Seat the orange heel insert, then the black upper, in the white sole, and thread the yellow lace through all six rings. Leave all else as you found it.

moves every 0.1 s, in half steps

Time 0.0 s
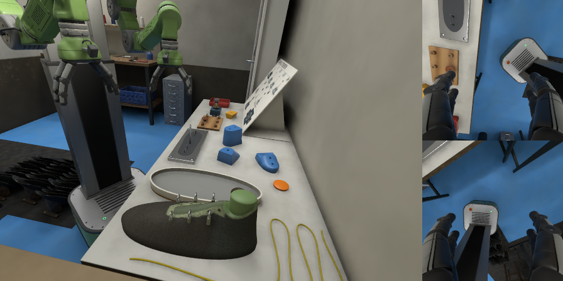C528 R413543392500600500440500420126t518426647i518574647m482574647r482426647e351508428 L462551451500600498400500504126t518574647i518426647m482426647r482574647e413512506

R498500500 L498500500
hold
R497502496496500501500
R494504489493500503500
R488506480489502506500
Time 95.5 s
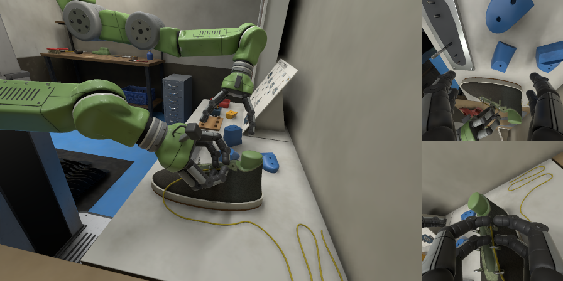C528 R510561335584552516482553417001t518492631i518509631m482509630r482491630e380521327 L515557385480590460597511477126t518574647i518426647m482426647r482574647e451500418

Rt500504500i500495500m500495500r500505500
Rt500504500r500505500
R500498500t500501499i500496498m500497499r500503499
R508494498t500504497i500492495m500492496r500507496
R515492495t500505496i500490494m500490494r500509494
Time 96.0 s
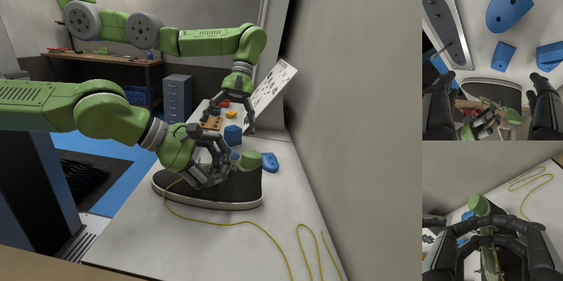C528 R511561335584552516482553417000t518494631i518506631m482507631r482493631e381521327 L515557385480590460597511477126t518574647i518426647m482426647r482574647e451500418

R513494495t500503498i500494496m500494496r500506496
Rt500497499i500502498m500501498r500499498
Rt500494500i500507500m500506499r500495499
Rt500494501m500506500r500494500
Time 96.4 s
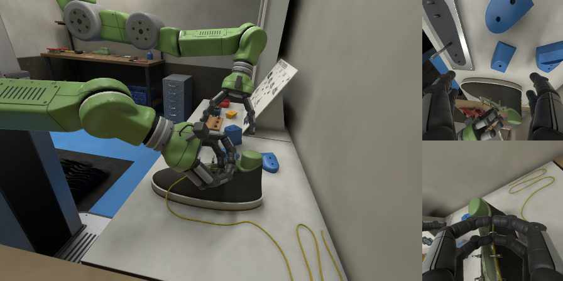C528 R513560334584552516482553417000t518491630i518507630m482508630r482492630e383521327 L516558385480590460597511477126t518574647i518426647m482426647r482574647e451500418

Rt500496501i500506501m500506501r500494501
Rm500503500r500497500
Ri500501500m500501500r500499500
R496498501
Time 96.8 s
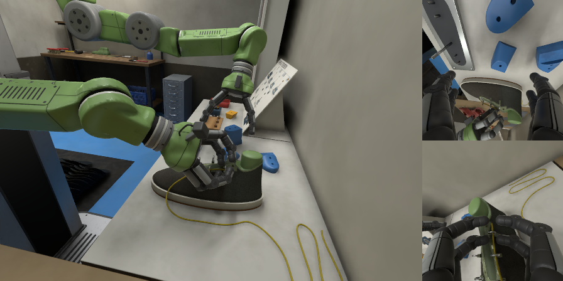C528 R513560334584552515482553417010t518487631i518513631m482513630r482487630e383521327 L516557385480590460597511477126t518574647i518426647m482426647r482574647e451500418

R486502503
R478504504
R484504503
hold
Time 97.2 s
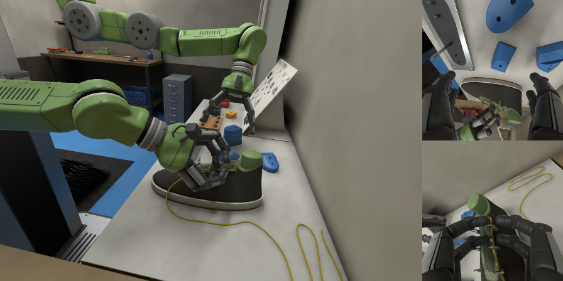C528 R510561335584552515482553417010t518487631i518513631m482513630r482487630e380521327 L515557385480590460597511477126t518574647i518426647m482426647r482574647e451500418

R498498500
Rt500503500i500497500m500497500r500503500
Rt500506500i500495500m500495500r500505500
Ri500495500m500495500
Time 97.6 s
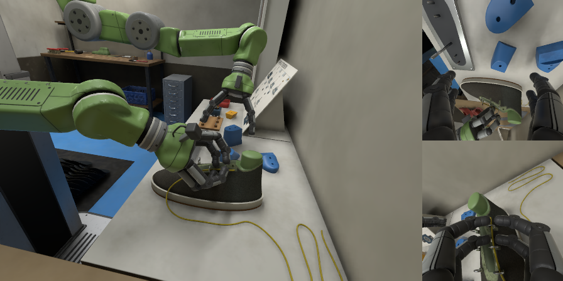C528 R510561335584552515482553417003t518491631i518510631m482510631r482490631e380521327 L516557385480590460597511477126t518574647i518426647m482426647r482574647e451500418

Rt500504500i500495500m500495500r500505500
R500498500t500504500i500495500m500495500r500505500
R510494498t500500499i500499499m500499499r500501499
R518492497t500501498i500498498m500498498r500502498
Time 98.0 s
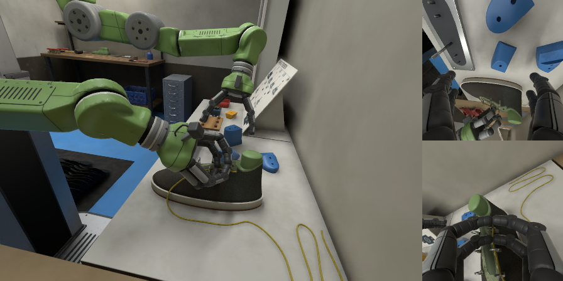C528 R511560335584552516483553417000t518493631i518507631m482507631r482493631e381521327 L515557385480590460597511477126t518574647i518426647m482426647r482574647e451500418

R511494496t500499499i500500499m500500499r500500499
Rt500496500i500503500m500503500r500497500
Rt500494500i500506500m500505500r500495500
Rt500495500m500505500
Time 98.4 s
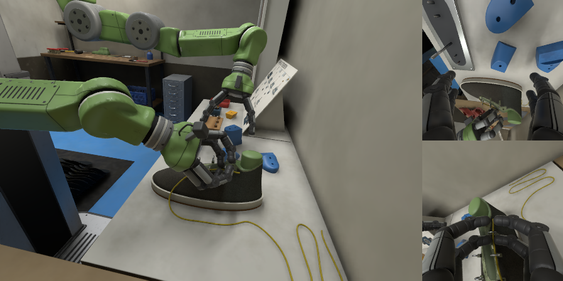C528 R512560334584552516482553417006t518489630i518510630m482510630r482490630e383520327 L516557385480590460597511477126t518574647i518426647m482426647r482574647e451500418

R498498500
R498500500
R488504502
R478506504t500504500i500497500m500497500r500502500
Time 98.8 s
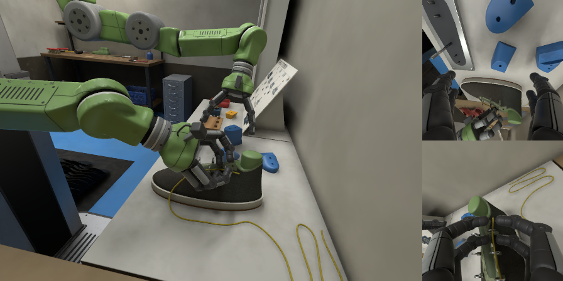C528 R511561334584552515482553417010t518487630i518513630m482513630r482488630e382521327 L516558385480590460597511477126t518574647i518426647m482426647r482574647e451500418

R482502503t500506500i500495500m500495500r500504500
Rr500504500
Rt500504500i500495500m500495500r500504500
R502498500t500503500i500495500m500495500r500505500
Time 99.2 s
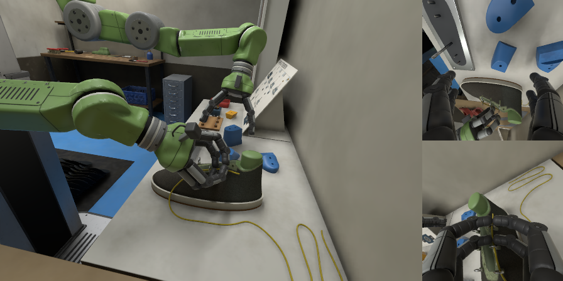C528 R510561335584552515482553417000t518493630i518508631m482507630r482492630e380521327 L515557385480590460597511477126t518574647i518426647m482426647r482574647e451500418

R510496498t500499500i500499500m500499500r500501500
R516492497t500500499i500498499m500499499r500501499
R511494496t500499499i500500499m500500499r500500499
Rt500497500i500504500m500504500r500497500
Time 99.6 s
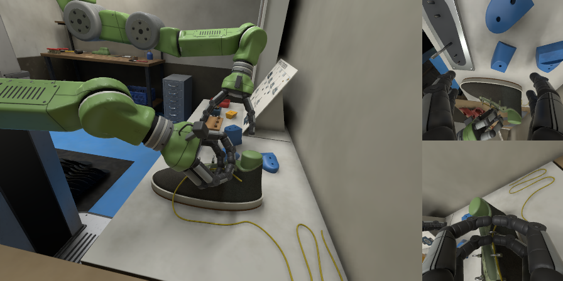C528 R513560334584552516482553417000t518492630i518507631m482507630r482492630e383520327 L516558385480590460597511477126t518574647i518426647m482426647r482574647e451500418

Rt500495500i500506500m500506500r500495500
Rr500495500
R498498500t500497500
hold
hold
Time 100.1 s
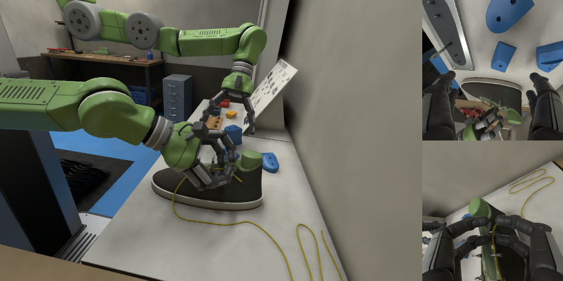C528 R513560334584552515482553417009t518487630i518513631m482513631r482487630e383520327 L516557385480590460597511477126t518574647i518426647m482426647r482574647e451500418

hold
hold
R497492494508498500500
R498488488517496503500
R500486480529492505500
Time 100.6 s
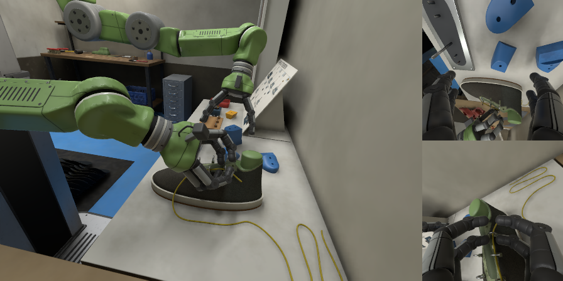C528 R512559333583552520483557420010t518487630i518513631m482513631r482487630e383520327 L515557385480590460597511477126t518574647i518426647m482426647r482574647e451500418

R506488477540488505500
R515498475545486503500
R522506475547486501500
R519508480541488500500
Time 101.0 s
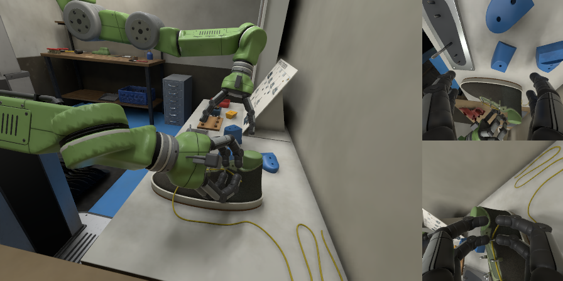C528 R515559329579545542487579440010t518487630i518513631m482513631r482487630e392521322 L516557385480590460597511477126t518574647i518426647m482426647r482574647e451500418

R513506485531490500500
R505502493516494501500
hold
hold
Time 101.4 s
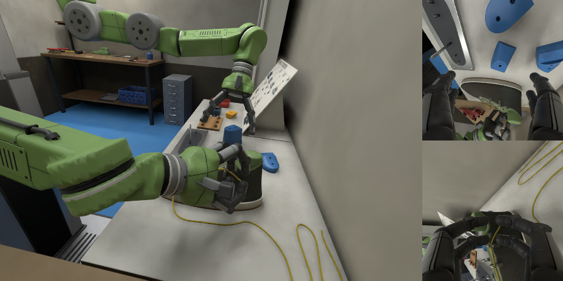C528 R517560327576538552489587451010t518487630i518513631m482513631r482487630e397522319 L516558385480590461597511477126t518574647i518426647m482426647r482574647e451500418

R498498500
hold
hold
hold
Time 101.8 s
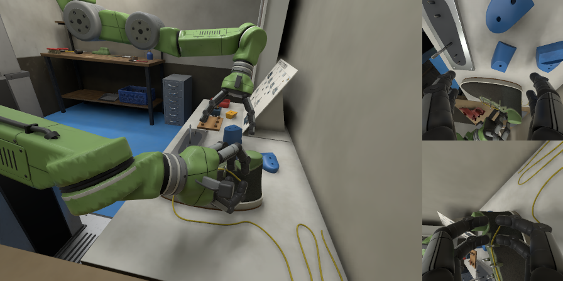C528 R517560327576539552489586451010t518487630i518513631m482513631r482487630e397522319 L516557385480590460597511477126t518574647i518426647m482426647r482574647e451500418

hold
R497500505
R498504511
R501506514
